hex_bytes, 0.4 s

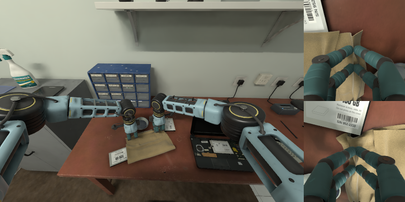R 39 546 392, 1 100 0, 28 0 -96, 0, tips 18 -3 132, 19 7 132, -19 9 131, -19 -5 131. L -112 547 343, 0 100 0, -28 0 96, 0, tips 19 6 132, 19 -9 132, -19 -6 132, -19 5 131. Base. Camera 579, 0 64 77, 100 0 0

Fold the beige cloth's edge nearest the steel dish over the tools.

807B106A0800800800FFF800800800800800800800800800800800800801511698800800800FFF800800800800800800800800800800800800800800800
